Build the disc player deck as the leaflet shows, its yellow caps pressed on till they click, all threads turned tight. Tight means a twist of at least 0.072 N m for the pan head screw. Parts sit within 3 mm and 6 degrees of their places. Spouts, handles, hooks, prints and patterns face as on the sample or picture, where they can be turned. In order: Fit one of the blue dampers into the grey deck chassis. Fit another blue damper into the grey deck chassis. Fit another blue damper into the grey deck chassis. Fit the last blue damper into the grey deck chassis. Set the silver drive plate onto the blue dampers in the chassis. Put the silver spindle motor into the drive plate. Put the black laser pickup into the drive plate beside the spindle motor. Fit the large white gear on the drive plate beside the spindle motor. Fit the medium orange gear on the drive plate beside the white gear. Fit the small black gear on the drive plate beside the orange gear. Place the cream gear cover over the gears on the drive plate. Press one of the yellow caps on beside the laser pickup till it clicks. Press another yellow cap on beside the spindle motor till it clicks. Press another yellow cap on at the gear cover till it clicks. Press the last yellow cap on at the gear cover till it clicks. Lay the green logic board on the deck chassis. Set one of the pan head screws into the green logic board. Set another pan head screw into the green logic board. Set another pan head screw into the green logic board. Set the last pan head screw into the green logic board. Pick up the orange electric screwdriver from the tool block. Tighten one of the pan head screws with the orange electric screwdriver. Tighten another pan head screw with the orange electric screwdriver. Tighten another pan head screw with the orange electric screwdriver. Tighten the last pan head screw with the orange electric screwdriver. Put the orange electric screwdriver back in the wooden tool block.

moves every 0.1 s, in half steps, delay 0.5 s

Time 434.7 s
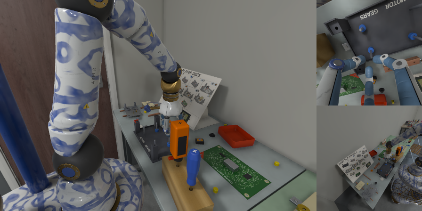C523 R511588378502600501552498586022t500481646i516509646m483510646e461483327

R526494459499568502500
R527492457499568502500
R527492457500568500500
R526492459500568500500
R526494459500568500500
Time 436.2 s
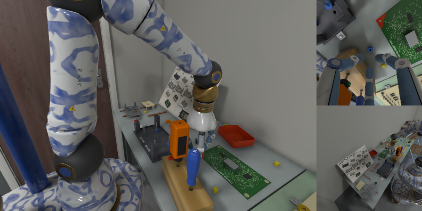C523 R530590347500600500574500433030t500477647i520512646m480511647e466483323

hold
hold
R502512501
R504522502501500498500
R504526502
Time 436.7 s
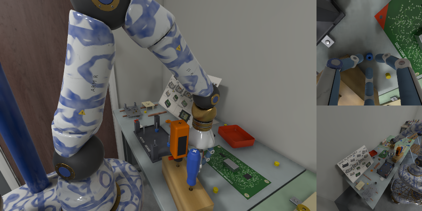C523 R530601347500600500574500432030t500477647i520512646m480511647e474486321

R499522502
hold
R500504500
hold
Rt500505500i496498500m505497500
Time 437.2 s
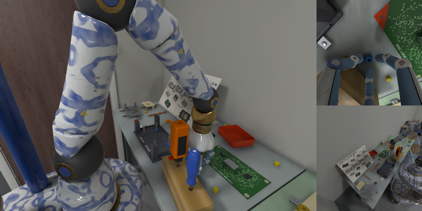C523 R530604347500600500574500432030t500477647i520512646m480511647e476486320

hold
Rt500505500i496498500m505497500
Rt500505500i496498500m505497500
Rt500505500i496498500m505497500
Rt500505500i496498500m505497500
Rt500501500i496498500m501499499
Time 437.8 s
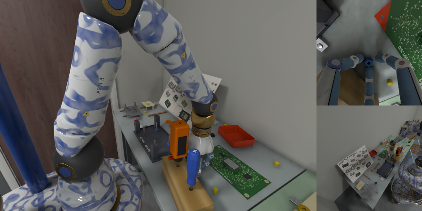C523 R530606348501600500574500432026t500479647i519511646m482510647e478487321

Rt500502499i499499499m504498498
Rt500506497i495497497m508495496
Rt500508496i493496496m510494495
hold
hold
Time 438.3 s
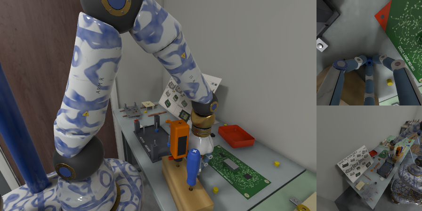C523 R530606348501600500574500432014t500485647i514508647m487508648e477487321

R500482500
R500462500
R499434502
R498416510500498500500
R487418536500490500500i492496496m508493495
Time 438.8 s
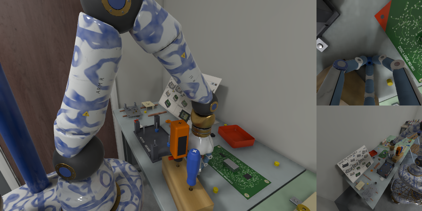C523 R530606348501600500574500432012t500486646i513508646m489507647e478487321

R475434565499480502500t500508496i491495495m509492494
R468462588499474502500i490494495m510492494
R462484601500470500500t500509496i490494495m511492494
R455496603500468500500
R448498600502466501500
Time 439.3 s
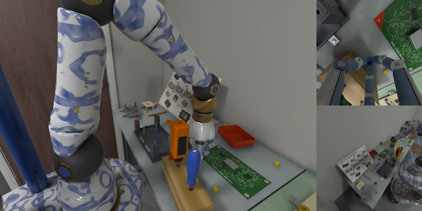C523 R529590350501600500575499434012t500486646i513508646m489507647e466483322

R440498592502466501500
R430498586502466501500
R419496575500468500500
R410496565499468502500
R405496558501468503500
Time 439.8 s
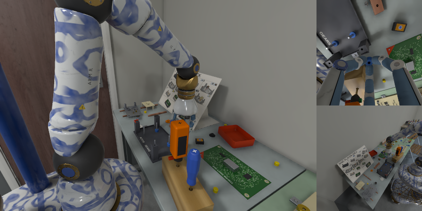C523 R519585375501600500590499457011t500486647i512507646m489507647e465483327

R403498551502468501500i492495496m509492494
R408506544502470501500i491494495m510492493e497500507
R422516537501476503500e512504512
R451526525501484503500m510492494
R476532512t500508496i493495496m508493495
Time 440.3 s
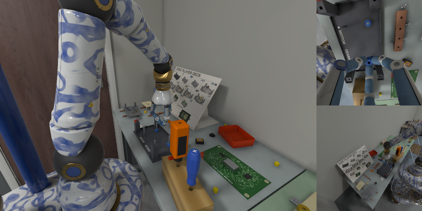C523 R497584394501600499599499485011t500486647i512507646m489507647e463483331

R492522503t500507497i494496497m506494496
hold
hold
hold
R503506499501500503500t500511494i490494494m511491493
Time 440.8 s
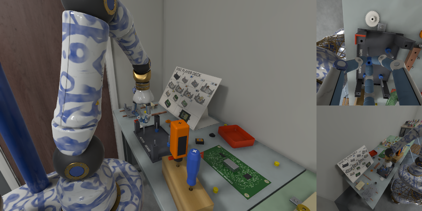C523 R480588403501600500600499504011t500486647i513507646m489506647e465484334

R503514497500500504500t500514493i486491492m516489490
R503520497500500504500t500515492i485491491
R501522498t500514493
R500524500
R500530500t500515492i486490491m516488489
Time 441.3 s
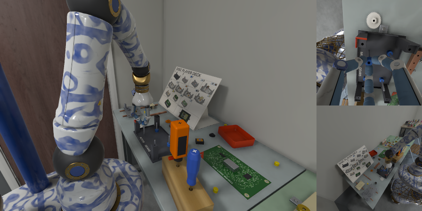C523 R480590403500600501600500504011t500486647i512507646m489506647e466485335

R500538500t500517491i484489489m518487487
R500544500t500519489i481488487m521485485
R502548501t500520489m522485484
R502548501i481487487
R500540500
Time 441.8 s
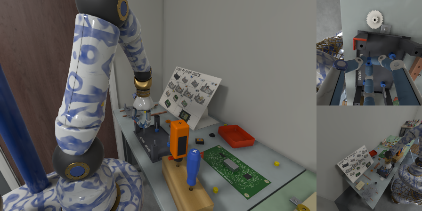C523 R480596402498600501600502504010t500486646i511507645m489506646e470486337

R500530500
R500526500i479488486m523486484
R502524501t500515493i484490490m518489489
R503512499t500505498i494496497m506496497
R503500499t500499500i500499500m500500501
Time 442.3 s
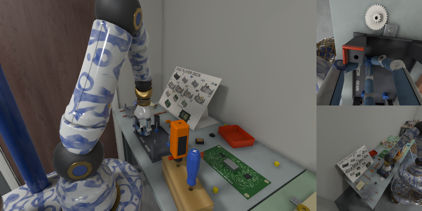C523 R480605402498600501600502504010t500486646i511507645m490506646e476489341

R503498499t500499500i501500500m499500500
Rt500499500i501501500m499500500
R500502500t500498500i502501500m498501500
Rt500497500i503502500m497502500
hold
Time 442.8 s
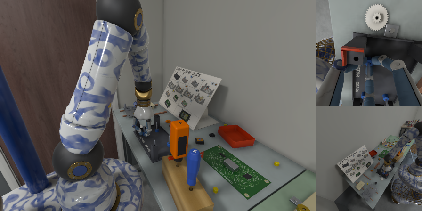C523 R480605402498600501600502504012t500485646i512508645m489507646e476489341

Ri501500500
R500496500i499499500m498501500
R500482500e496496488
R500462500i499500500m498501500
R498434504i501501501
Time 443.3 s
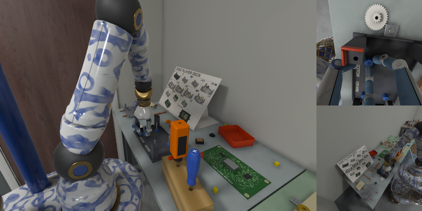C523 R480605402498600501600502504019t500481647i516509646m486509646e476489341

R494416515i502501501
R479420541t500499500
R466438571
R459458589m499500500
R460474585
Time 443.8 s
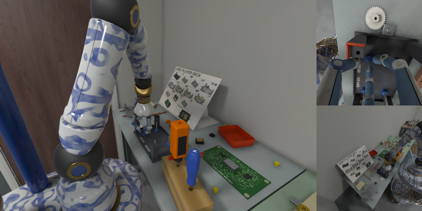C523 R481598403498600501600502504021t500481647i515509646m484510646e472487337

R469492565
R481506542
R490508520
hold
hold
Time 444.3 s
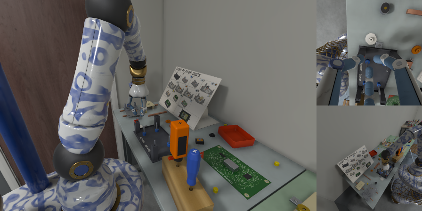C523 R473583419498600500600502504023t500480647i517510646m483510646e472489344

hold
B501504500
B503514500
B506527500
B508538501
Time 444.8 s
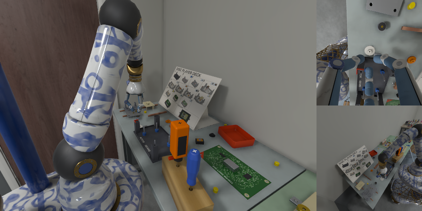C523 R470584425498600501600502504023t500480647i517510646m483510646e474491349

B509544501
B509542501
B507534500
B505521500
hold
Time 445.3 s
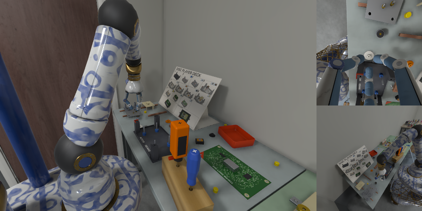C523 R466584434498600501600502504023t500480647i517510646m483510646e470491358

hold
hold
hold
hold
hold
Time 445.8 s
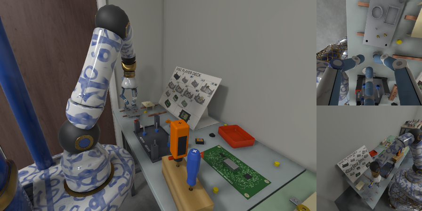C523 R459584448498600501600502504023t500480647i517510646m483510646e464491372

R499500502500502500500
R498502504500504500500t500497500i503502500m497501500
R500502506500508500500t500492500i508505500m493504500
R499502508500510500500t500487500i512507500m488507500
R498502510500514500500t500484500i515509500m485509500
R498504510500516500500t500482500i516509500m484509500
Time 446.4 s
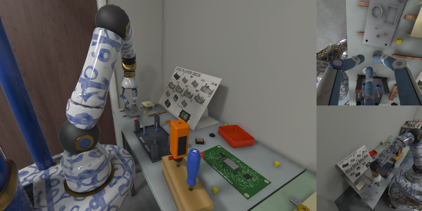C523 R460584447498600501600502504023t500480647i517510646m483510646e464491372

R496506514500520500500t500482500i516509500m484509500
R498508516500522500500t500482500i516509500m484509500
R497508518500524500500t500483500i517510500m484509500
R497506518500524500500t500483500i517510500m484510500
R495506517498524499500t500487500i513507500m487507500
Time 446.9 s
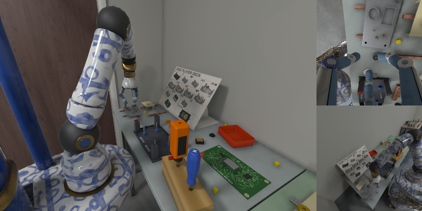C523 R459585450498600501600502495054t500464647i530518647m470518646e464492374

R497506518498524499500
R497508518500524500500
R497506518500524500500m499501500
R498506516501524498500
R497506518501524498500
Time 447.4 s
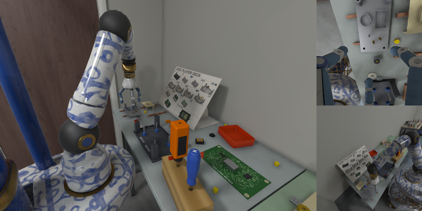C523 R458587454498600501597502474111t500436647i555532647m446532647e464494379

R495508517500524500500
R497508518500524500500
R497508518500524500500
R497506518500524500500
R497506518500524500500
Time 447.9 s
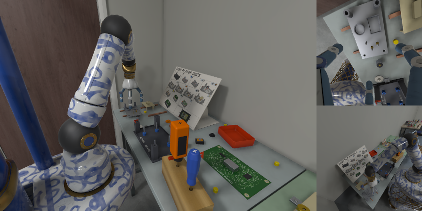C523 R458588459499600500589501454121t500431647i560534647m440534647e463496383

R497508518500524500500
R495508517501524498500
R497508518501524498500e500510515
R497508518500524500500
R497508518500524500500
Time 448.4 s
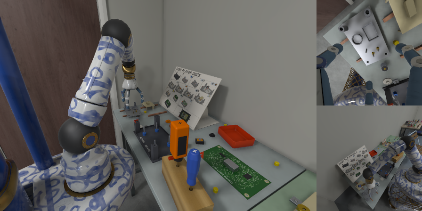C523 R457590464499600500576501436121t500431647i560534647m440535647e462499388

R495510517500524500500
R497510518500524500500
R498510516500524500500
R498510516501522498500
R496510514501518498500
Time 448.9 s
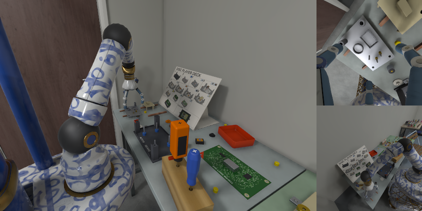C523 R456593468499600500561500420121t500431647i560534647m440535647e461502393

R497510512500516500500
R499510508500512500500
R498510506500508500500
R498508504
R499506502502502501500
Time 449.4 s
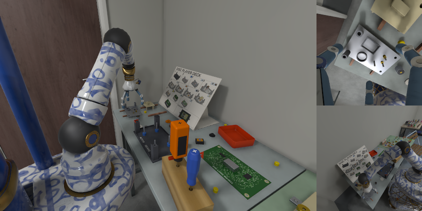C523 R455596473500600500543500410121t500431647i560534647m440535647e460505397

hold
hold
hold
R503510499
R503522497499500497500
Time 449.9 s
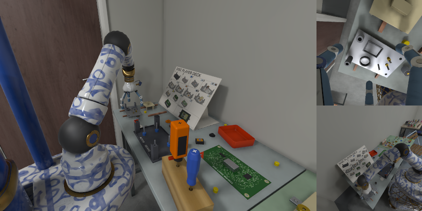C523 R454598475500600500535500406121t500431647i560534647m440535647e459506399

R503532497e491508511
R500534500500500500500e489508511
R500530500e492508510
R502522501e494506508
R500512500
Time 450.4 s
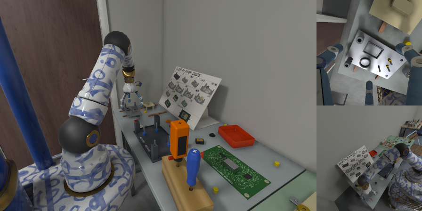C523 R455600474500600500535500406121t500431647i560534647m440535647e459507399

hold
hold
Rt500503500i498499500m502499500
Rt500505500i496498500m504498500
hold
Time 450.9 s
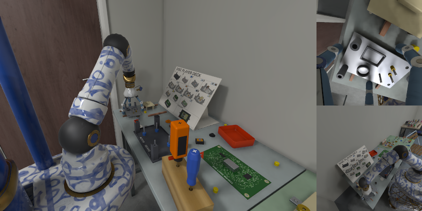C523 R455607474500600500535500406122t500431647i560534647m440535647e457508402

Ri496498500m504497500
Ri496498500m504497500
Rt500501500i496498500m505497500
Rt500502499i496498500m505497500
Rt500503499i496498500m505497500
Rt500503500i495497500m505497500
Rt500500501i498499500m503499500
Rt500503501i493496501m507496501
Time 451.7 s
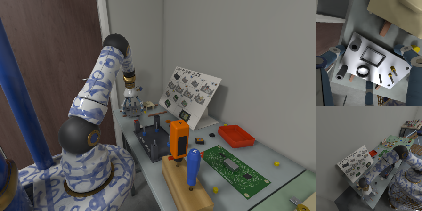C523 R455607474500600500535500406111t500436647i555532647m445531646e457508402

Rt500508501i489494501m512494501
Rt500509500i487493500m513493500
Rm513493500
Ri487494500
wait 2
R500486500
R501466498
R505440487
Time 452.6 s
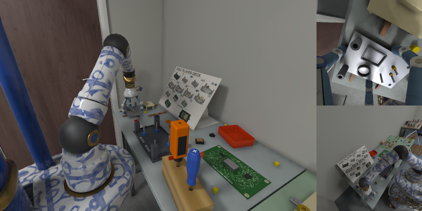C523 R455607474500600500535500406103t500440647i552529647m449529646e457508402

R514424471
R526430448500498500500
R535446426
R543466412498496499500
R545480406
R546488404497498501500
R547490403499498502500
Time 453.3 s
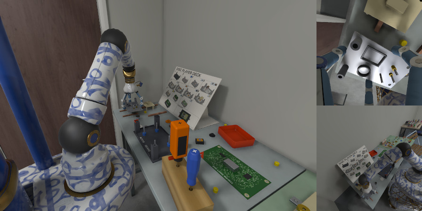C523 R457595470500600500535500406103t500440647i552529647m449529647e457500393

R549490401500496500500
R549490403498496499500m514495500
R548490405
R546492404497498501500
R547490403498496499500
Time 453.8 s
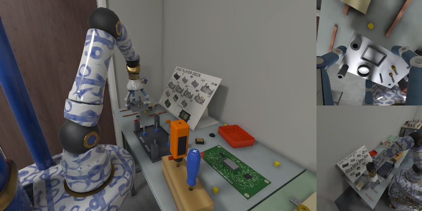C523 R468588447500600500537500407103t500440647i552529647m449529647e455489373

R548490405
R547494407498498499500
R542500414498498499500
R535514426498498499500
R529526441498498499500i487495500m513494500
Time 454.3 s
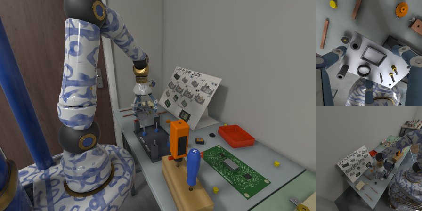C523 R480586422500600501540501408103t500440647i552529647m449529647e447483356

R519532465
R509530482
R502520494
hold
hold
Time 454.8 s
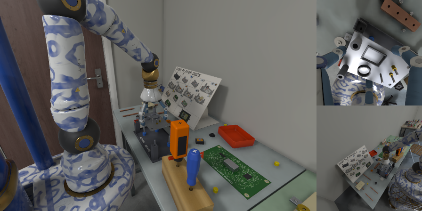C523 R491587400500600501542501409103t500440647i552529647m449529647e443482349

hold
R497506501497500501500
R495512502i486496500
R497514501
R500514500
